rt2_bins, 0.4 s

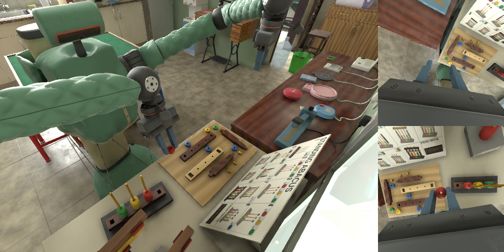R 621 -101 233, 37 -5 -93, -14 -99 -1, 26. L 716 330 364, 0 0 -100, 0 -100 0, 44. Camera 877 -355 675, -41 58 -70, 81 58 0

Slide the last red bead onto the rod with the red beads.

0 110 59 128 127 128 99 253 128 128 128 128 128 128 153
